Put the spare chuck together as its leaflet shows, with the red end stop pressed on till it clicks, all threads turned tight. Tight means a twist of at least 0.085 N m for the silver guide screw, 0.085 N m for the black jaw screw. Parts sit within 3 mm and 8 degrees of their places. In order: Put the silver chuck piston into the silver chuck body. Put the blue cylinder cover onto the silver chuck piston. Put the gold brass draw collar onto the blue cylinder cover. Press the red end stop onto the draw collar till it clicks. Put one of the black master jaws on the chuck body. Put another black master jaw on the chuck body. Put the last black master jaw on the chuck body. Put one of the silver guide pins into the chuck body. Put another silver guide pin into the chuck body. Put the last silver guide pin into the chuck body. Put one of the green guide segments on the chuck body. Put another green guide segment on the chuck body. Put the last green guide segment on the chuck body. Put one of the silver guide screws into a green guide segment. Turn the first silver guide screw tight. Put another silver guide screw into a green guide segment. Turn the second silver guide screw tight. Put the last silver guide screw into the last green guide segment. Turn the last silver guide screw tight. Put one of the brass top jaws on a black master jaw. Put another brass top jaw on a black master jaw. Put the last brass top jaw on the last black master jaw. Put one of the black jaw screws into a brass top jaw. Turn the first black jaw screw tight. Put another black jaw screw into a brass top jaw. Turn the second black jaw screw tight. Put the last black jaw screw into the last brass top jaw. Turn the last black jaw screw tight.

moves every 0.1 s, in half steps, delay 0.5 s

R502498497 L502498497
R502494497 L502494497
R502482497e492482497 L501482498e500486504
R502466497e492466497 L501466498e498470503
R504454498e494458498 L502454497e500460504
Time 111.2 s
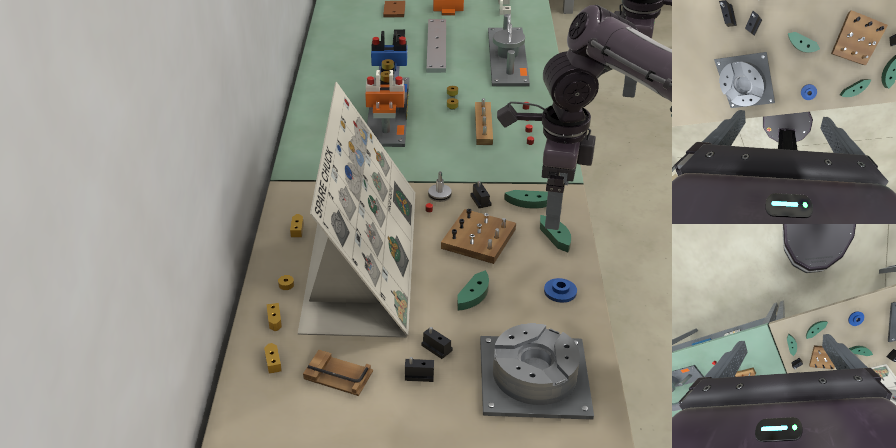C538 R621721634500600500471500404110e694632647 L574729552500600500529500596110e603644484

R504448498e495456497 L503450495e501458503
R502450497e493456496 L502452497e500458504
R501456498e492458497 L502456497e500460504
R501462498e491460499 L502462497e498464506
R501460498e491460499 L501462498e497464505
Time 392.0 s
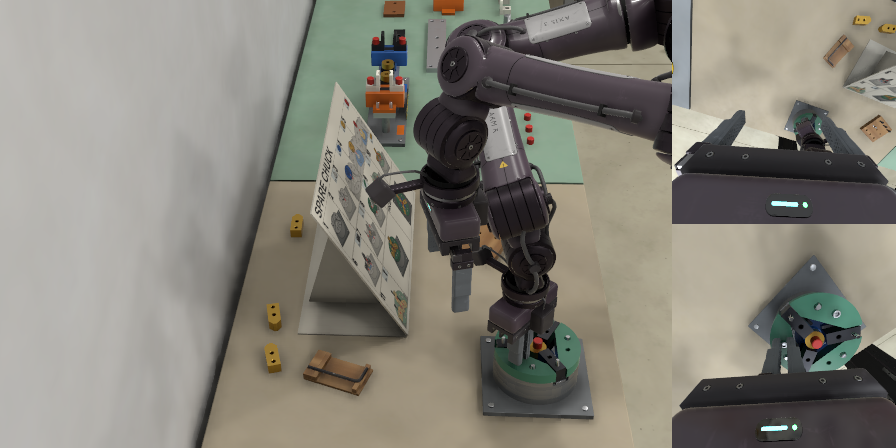C538 R556773513500600500577500564008e547677580 L525704482500600500483500599110e581620435

hold
R502500501500500500510
R502500501500500500507
hold
hold
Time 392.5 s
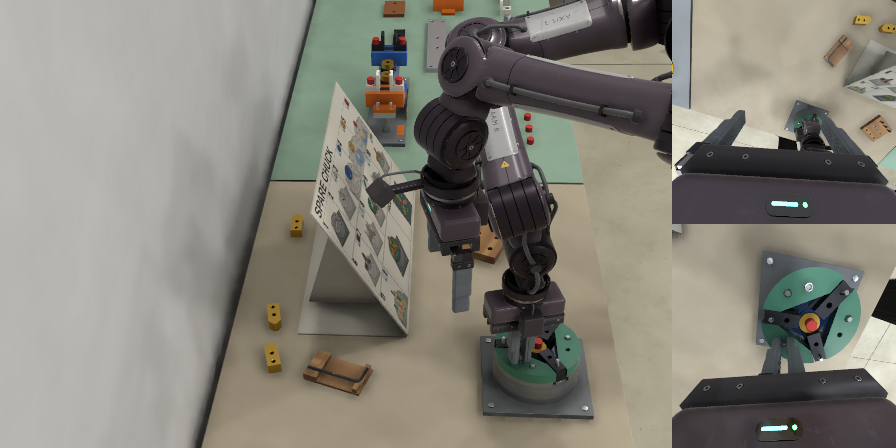C538 R557773513500600500599500517009e546676580 L525704482500600500483500599110e581620435

R502498501
R502492501
R502484501
R502474504500498500500
R502468508500494500500e493468503
R500472526500486500500e492454516
R499478547500474500509e497462538
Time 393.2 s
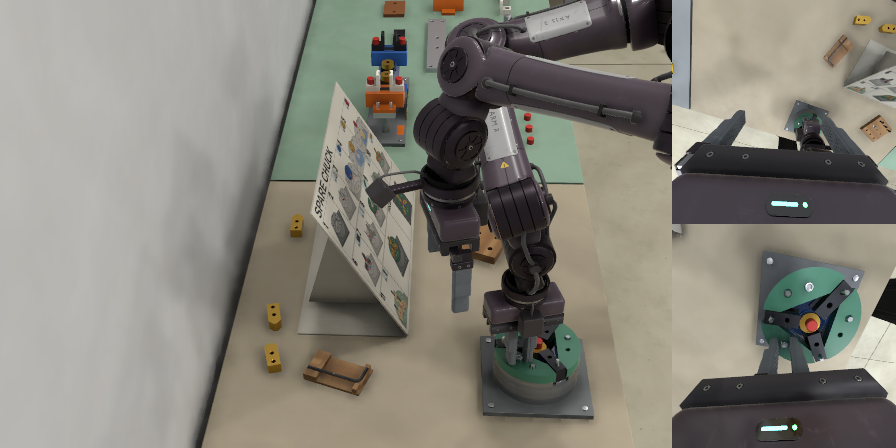C538 R556773513500600500599500517016e546676580 L525704482500600500483500599110e581620435

R494490572500458500500e503468562
R491500592500446500500e510472580
R492506602500442500500
R492510606500438500500
R490512605500436500500
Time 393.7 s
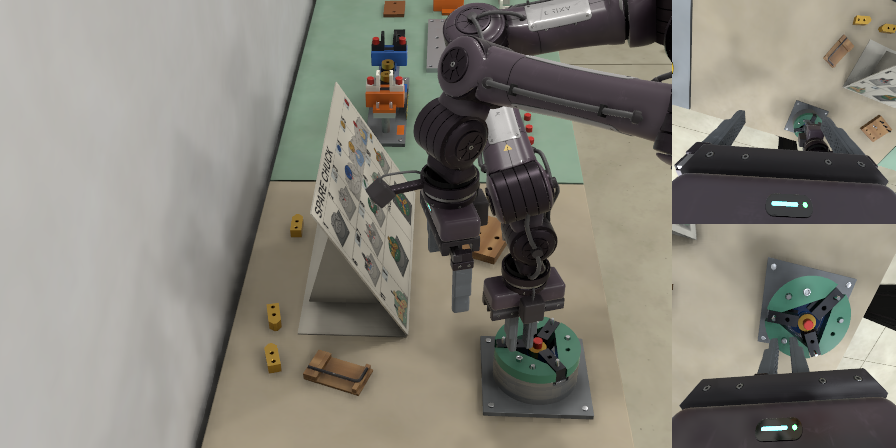C538 R556767517500600500597500525016e545668585 L525704482500600500483500599110e581620435

R491512603500438500500
R491510603500438500500
R491510603502436501500e561500586
R491510603502436501500e572510588
R493512604500436500500e581514580
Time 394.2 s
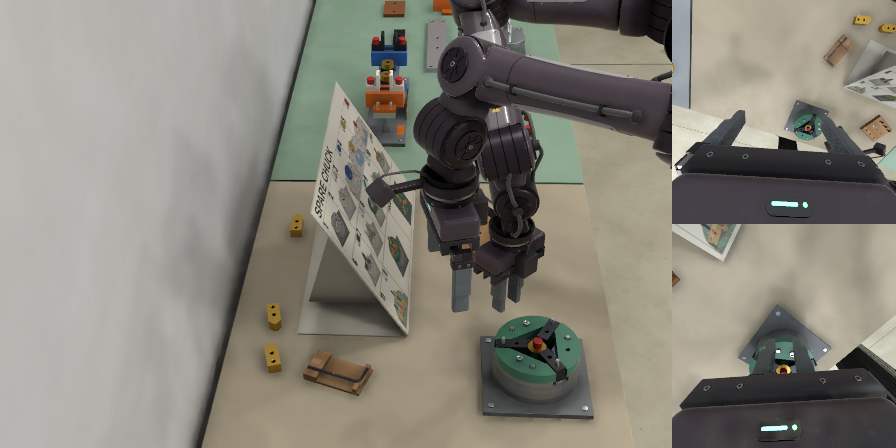C538 R554768543500600500570500571025e552661610 L525704482500600500483500599110e581620435

R492512606500436500500e580506568
R491510603502438501500e573500553
R492512594502440501500e566502542
R493516586500446500500e553502529
R495520568500458500500e531500515
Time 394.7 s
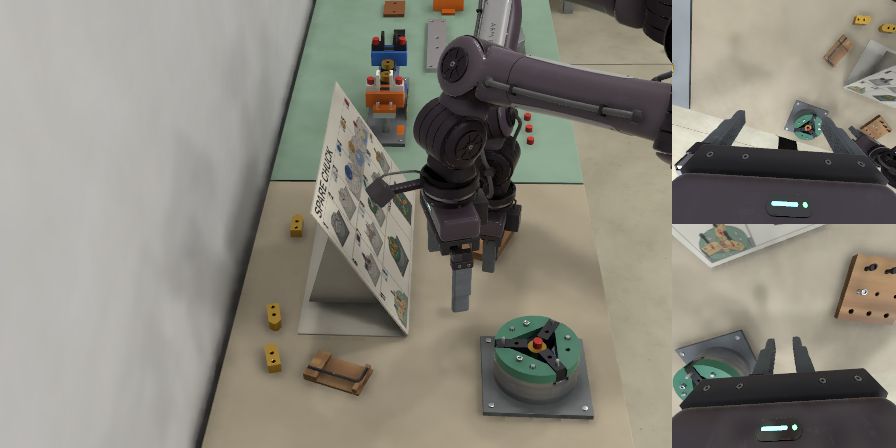C538 R551771573500600500517500599025e572661635 L525704482500600500483500599110e581620435

R497522546502470501500e515504507
R499520523502484501500
R500514507500494500500
R500506500
hold
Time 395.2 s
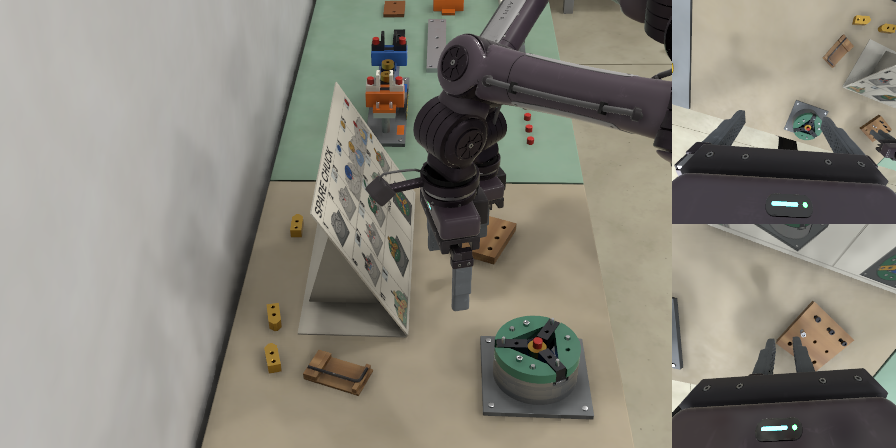C538 R549775600500600500463500593025e589662645 L525704482500600500483500599110e581620435

hold
hold
hold
R502498497
R503498495
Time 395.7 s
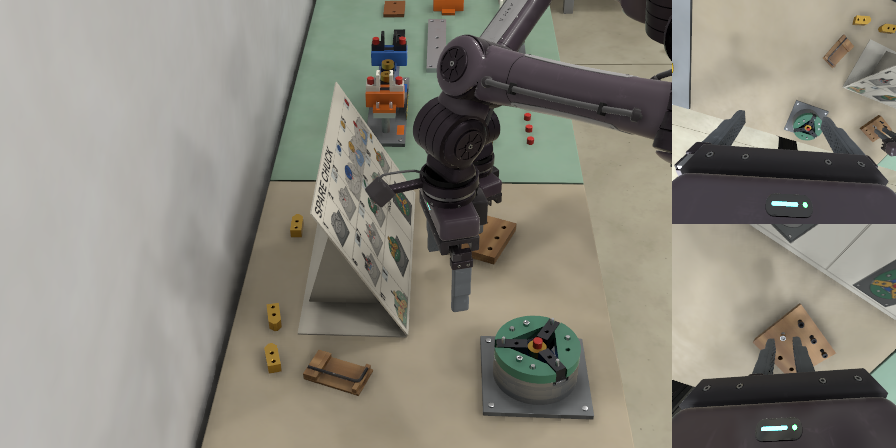C538 R548780604500600500453500588025e590663645 L525704482500600500483500599110e581620435

hold
hold
hold
R503502499
R503510499
R504518498
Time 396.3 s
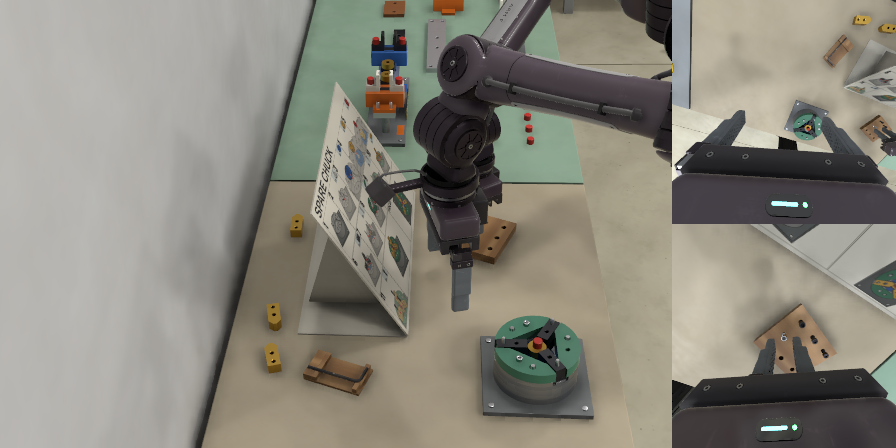C538 R548780604500600500453500588025e589663645 L525704482500600500483500599110e581620435

R504522498
R501518498
R503512499
hold
hold
hold
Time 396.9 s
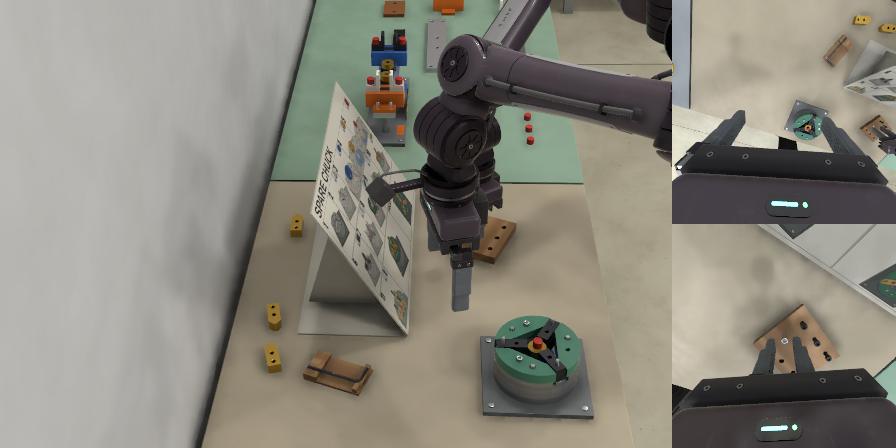C538 R549784604500600500453500588025e587664644 L525704482500600500483500599110e581620435

R501498498500500500476
hold
hold
hold
hold
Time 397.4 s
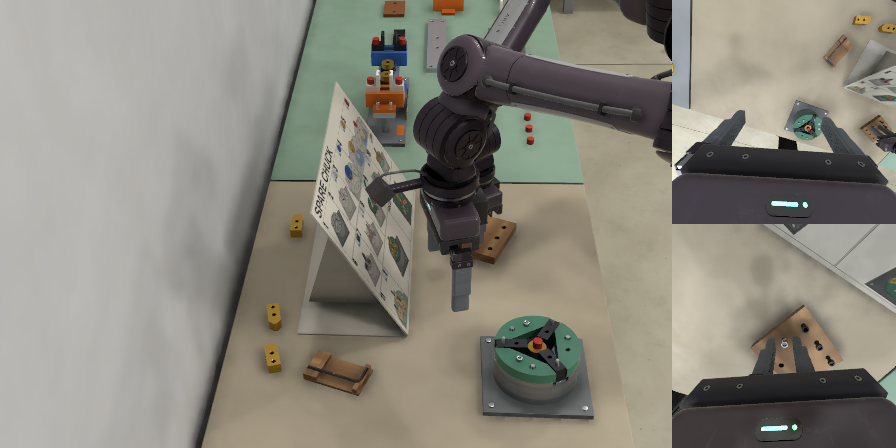C538 R549785604500600500453500588025e587664644 L525704482500600500483500599110e581620435

hold
hold
hold
R504492498
R504484498
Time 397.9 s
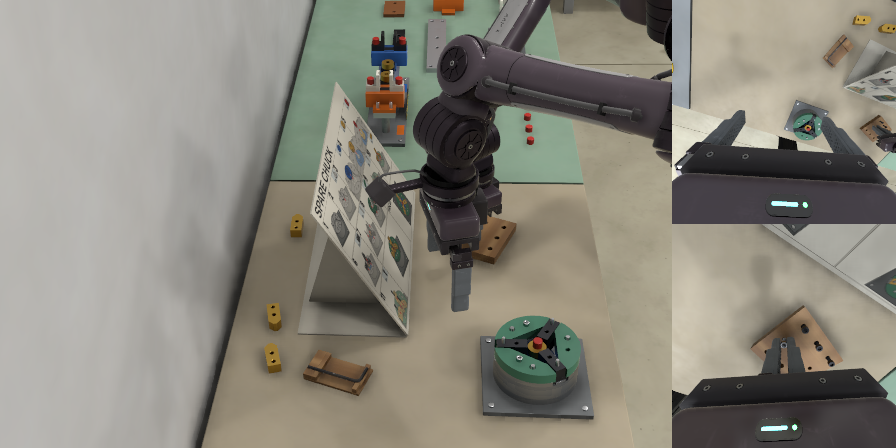C538 R549785604500600500453500588009e586664643 L525704482500600500483500599110e581620435

R501472498
R502462497502498501500
R507456485502492501500
R511454471500484500500
R518460452500472500500
R524468432500458500500
R529474414500448500500
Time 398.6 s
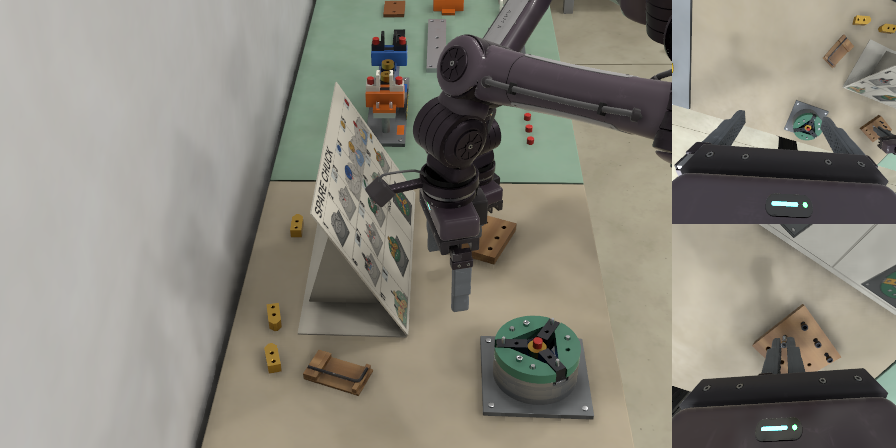C538 R549781604500600500453500588008e589663645 L525704482500600500483500599110e581620435

R534476406501444498500
R536476402501442498500
R534478403500440500500e421500445
R535478404500440500500e417496433
R535476404500442500500
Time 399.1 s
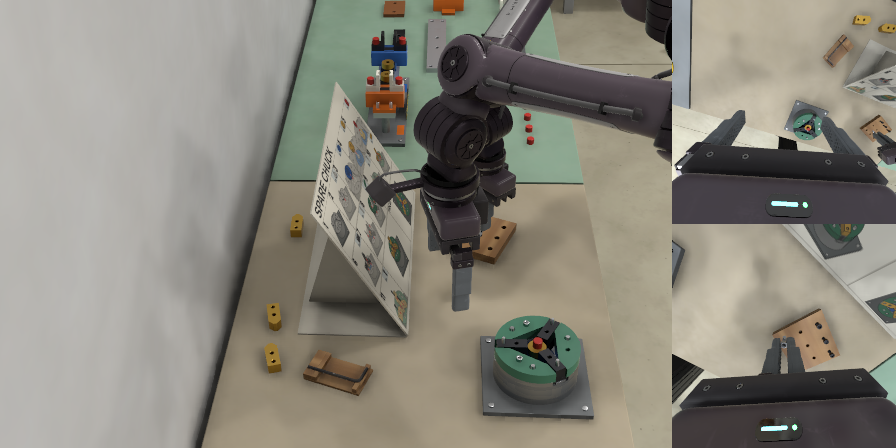C538 R552771593499600500435500576008e589662645 L525704482500600500483500599110e581620435

R536478402498442499500
R535478401498442499500
R536480402500440500500
R536484402500442500500
R535488401500442500500e455496377
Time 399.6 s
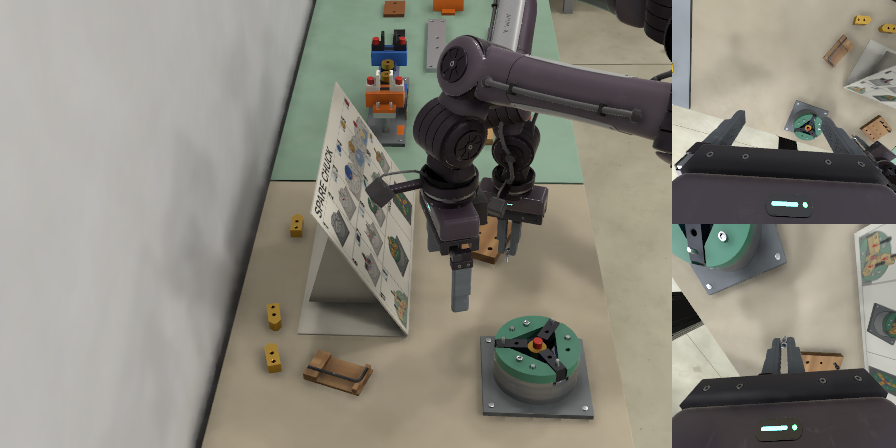C538 R560765567500600501404499529008e569663632 L525704482500600500483500599110e581620435

R535492404500442500500e464474370
R530502415500450500500e478482389
R524512432500460500500e492502416
R517520454498472499500e499512445
R511526476498484499500
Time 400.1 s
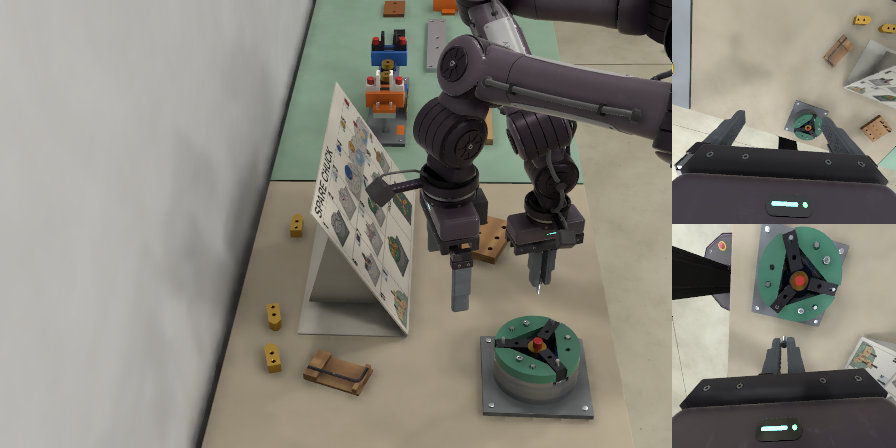C538 R570760537500600500406500467008e547663597 L525704482500600500483500599110e581620435

R505522492
R503514499499498502500
R503508502
hold
hold
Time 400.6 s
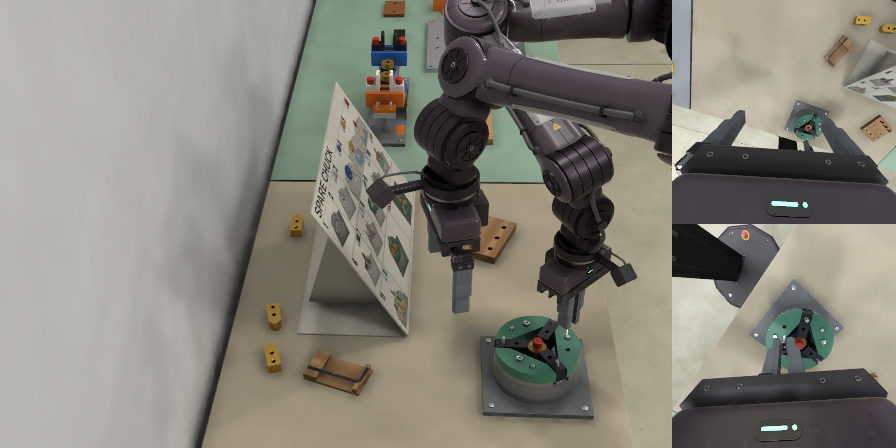C538 R576763518500600501426501433008e544663575 L525704482500600500483500599110e581620435

hold
hold
R501498503
R500498504
R501500503
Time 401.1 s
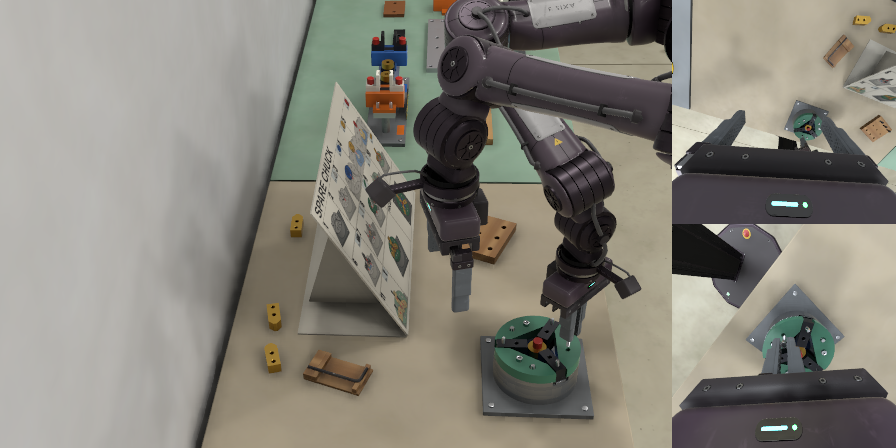C538 R576766517500600500427500432008e544664574 L525704482500600500483500599110e581620435

hold
hold
hold
hold
hold
hold
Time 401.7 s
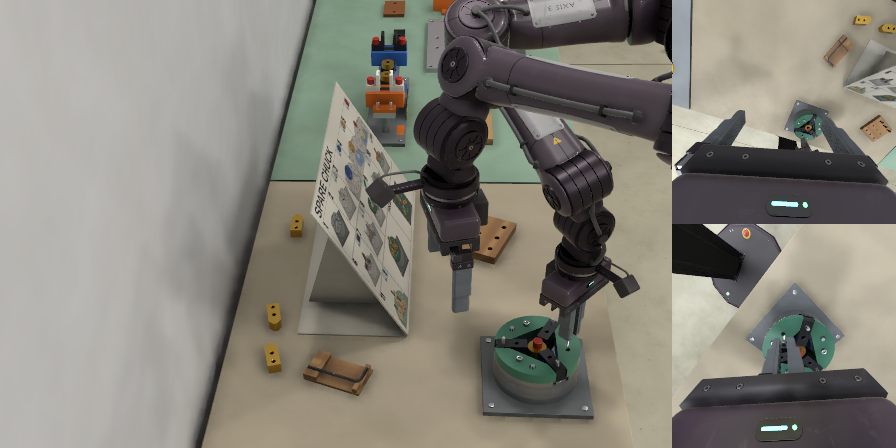C538 R576766518500600500427500432008e544664575 L525704482500600500483500599110e581620435

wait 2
R503500502
R506504502
R506506502
R504508500
R502510501
R502510501
R502508501
R502508501
R502510501
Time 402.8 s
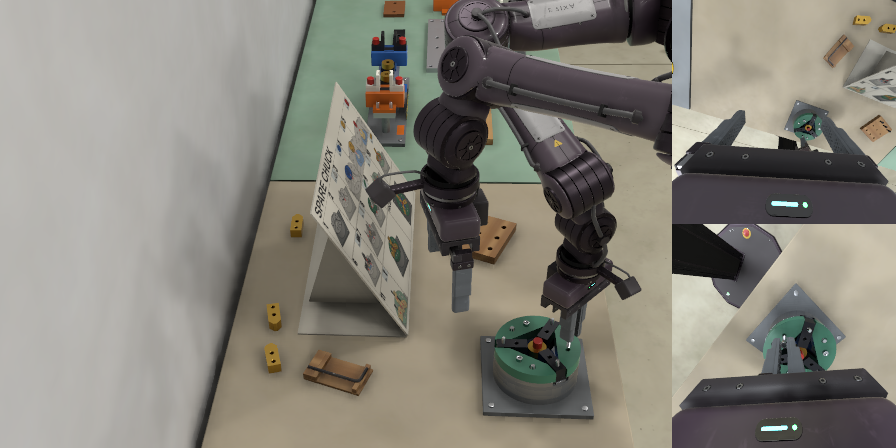C538 R576767518500600500427500432008e544665574 L525704482500600500483500599110e581620435

R502510501
R502510501
R502510501
R503506502
R503502502
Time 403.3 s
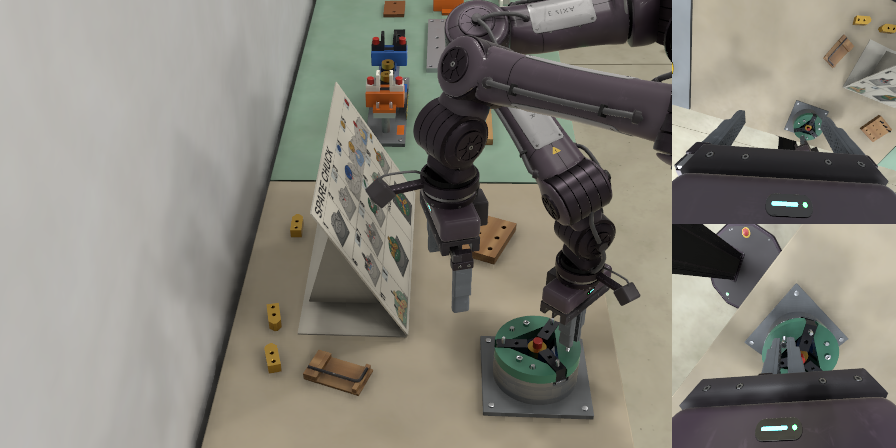C538 R576770518500600500427500432008e545667574 L525704482500600500483500599110e581620435

hold
hold
R503500502500544500500
R503500502500590500500
R503500502500604500500
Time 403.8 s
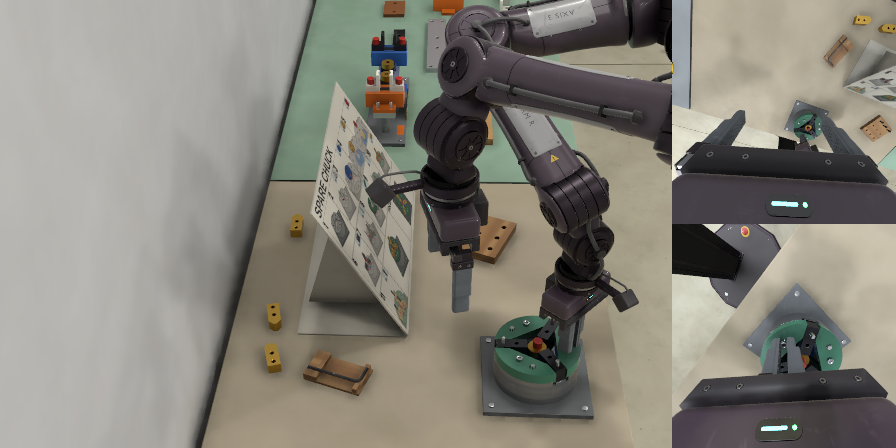C538 R576773517500600500427500432008e545669574 L525704482500600500483500599110e581620435

R503500502500602500500
R503500502500604500500
R503500502500604500500e503510507
R503500502500604500500e499496502
R503500502500604500500e501502503
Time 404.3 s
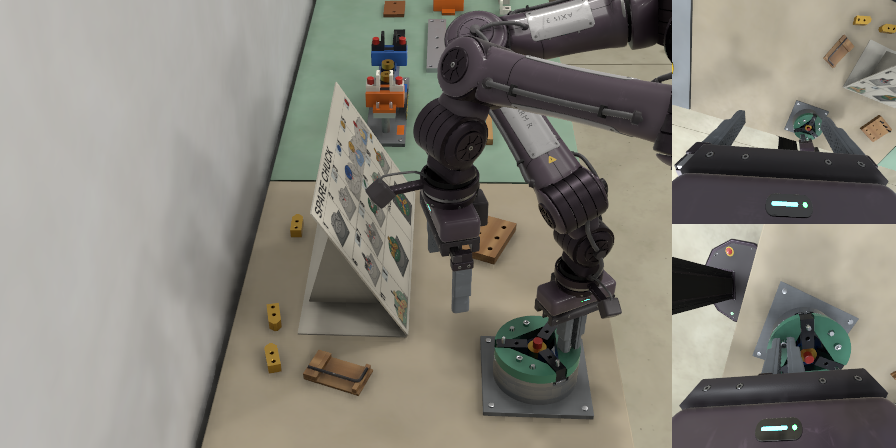C538 R576773517500600500402500479008e546673576 L525704482500600500483500599110e581620435

R503500502500604500500e499498502
R503500502500604500500
R503500502500604500500e501504503
R503500502500604500500e499498502
R503500502500602500500e501502503
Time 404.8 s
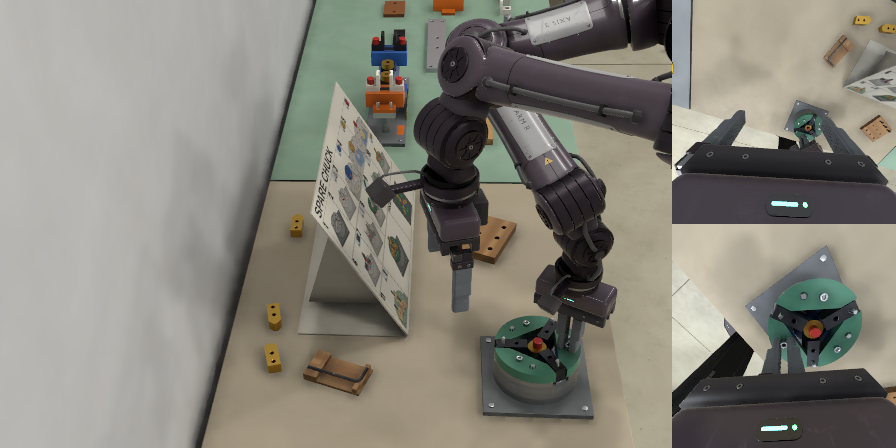C538 R576773518500600500423500563008e546676578 L525704482500600500483500599110e581620435

R502500501500602500500e499498502
R502500501500604500500
R502500501500604500500e499498502
R502500501498602499500e500494500
R502500501500602500500e499498502
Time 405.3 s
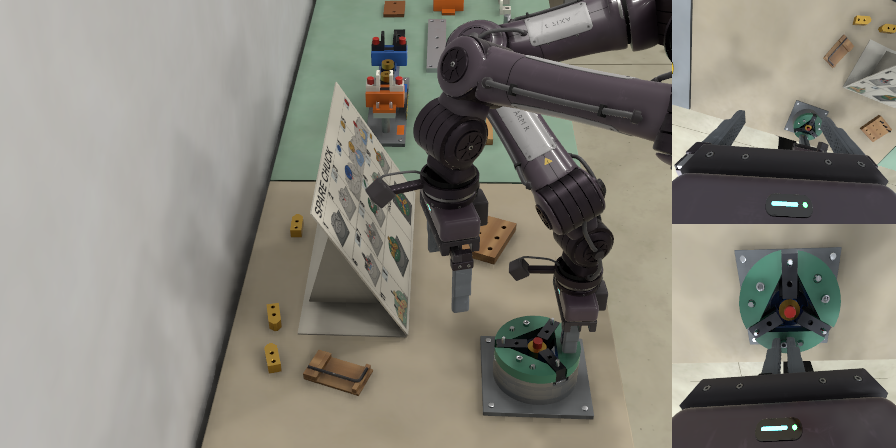C538 R576773518500600500522500598008e547677579 L525704482500600500483500599110e581620435

R502500501500604500500e500500500
R502500501500604500500e501502503
R502500501500604500500e500498500
R502500501500602500500
R502500501500602500500e505518510
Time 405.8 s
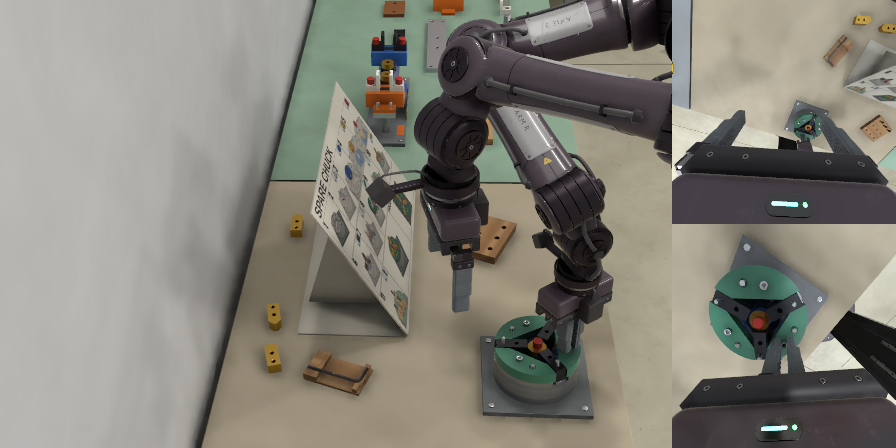C538 R576773518500600500594500535008e546677579 L525704482500600500483500599110e581620435

R500500500500598500510
R500500500500562500507
R500500500500522500500
R502500501500504500500
R503500499500494500500
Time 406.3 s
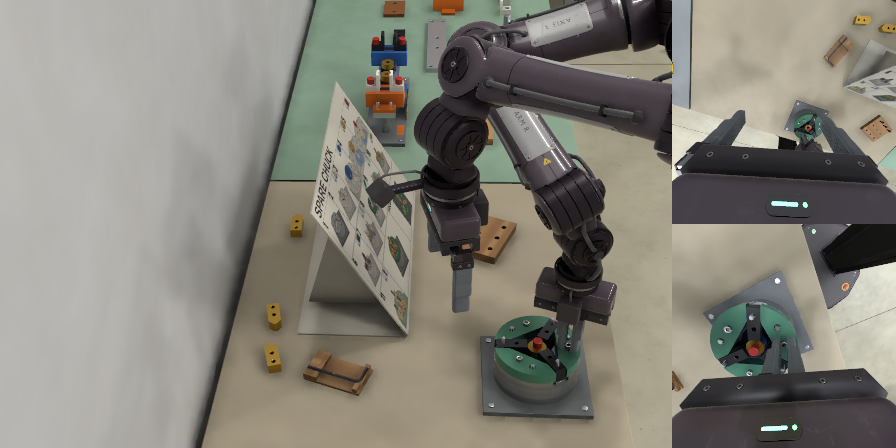C538 R576773518500600500580500440008e547679580 L525704482500600500483500599110e581620435

R503500499500454500500
R502498501500414500500e492476490
R502498501500398500500
R502498501500394500500
R504498500500394500500e493468486
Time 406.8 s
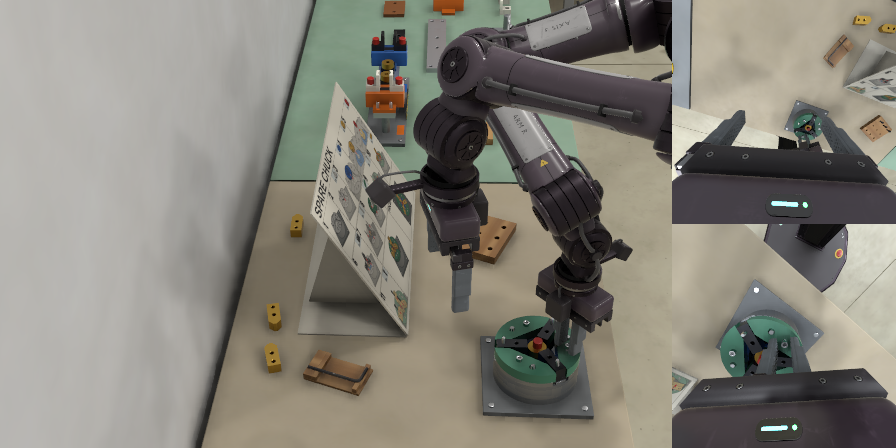C538 R576773518500600500561500421015e548681580 L525704482500600500483500599110e581620435

R504498500500396500500
R502498501500396500500
R502498501500394500500e493468488
R502500501498396499500
R502500501500396500500e496464481
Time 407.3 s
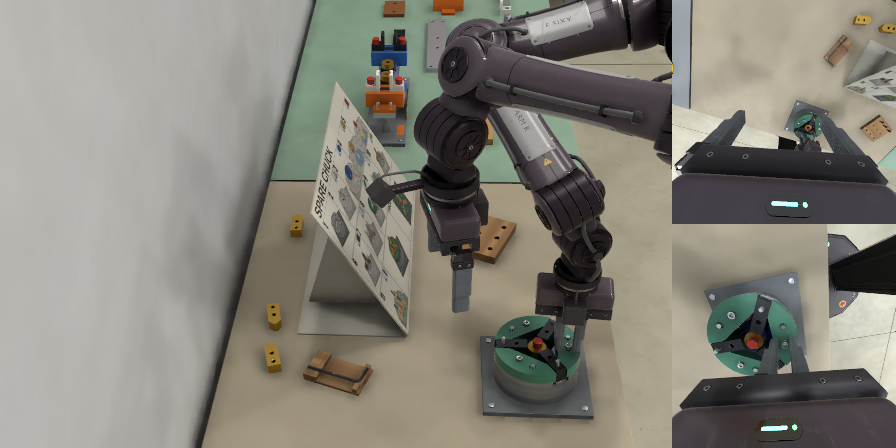C538 R576773518500600501600500503015e546674577 L525704482500600500483500599110e581620435

R502498501500396500500
R503498499500396500500
R503498499500394500500
R502498501500394500500e502464475
R502498501498394499500
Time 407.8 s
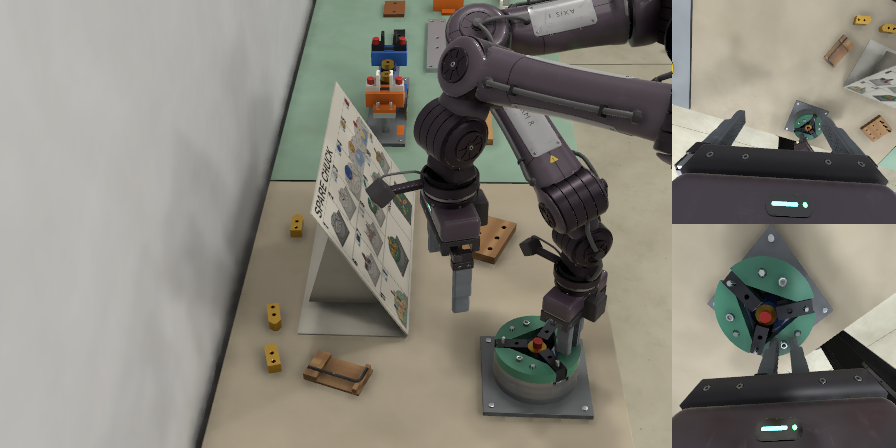C538 R576773518500600500550500586015e544665572 L525704482500600500483500599110e581620435

R502498501500396500500
R502498501500396500500e502488494
R502498501500396500500e500498500
R502500504500396500500e500498500
R502500501500394500500e498498506
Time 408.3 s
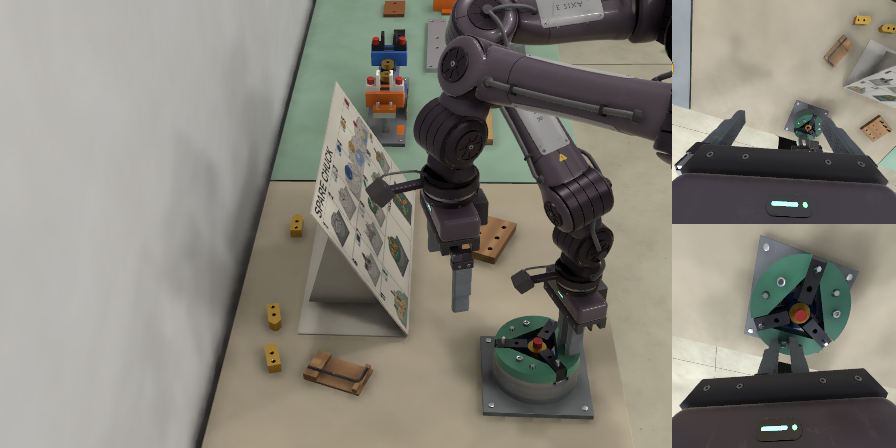C538 R576773517500600500453500588015e545656565 L525704482500600500483500599110e581620435

R502498501498394499500e500500504
R502498501500396500500e498504506
R502500501500396500500
R502500501500394500500e500496500
R502498501500394500500e500500500
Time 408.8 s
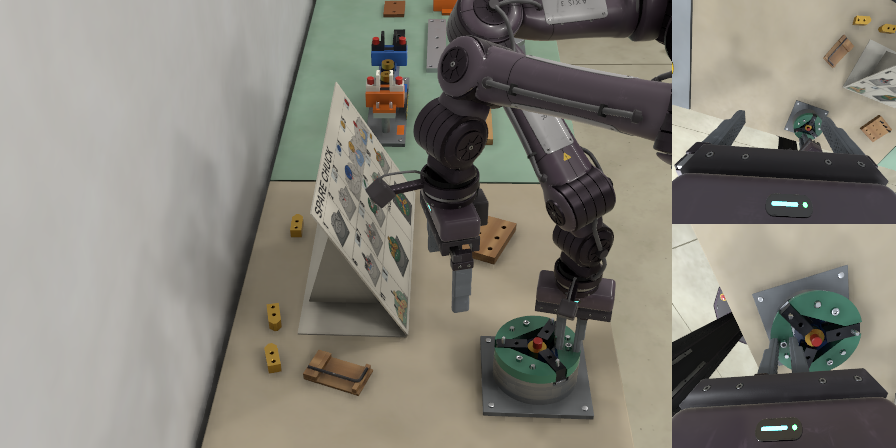C538 R576773518500600501400500506015e545654563 L525704482500600500483500599110e581620435

R502498501500402500485e498504506
R502500501500438500500
R503500502500478500500
R502498501500496500500
hold
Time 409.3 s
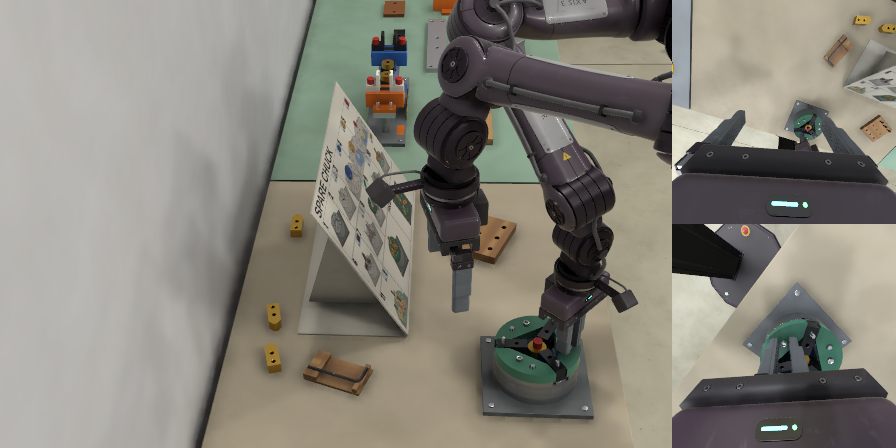C538 R576773518500600500442500418015e545653563 L525704482500600500483500599110e581620435

hold
hold
hold
R502498501500544500500
R502498501500588500500
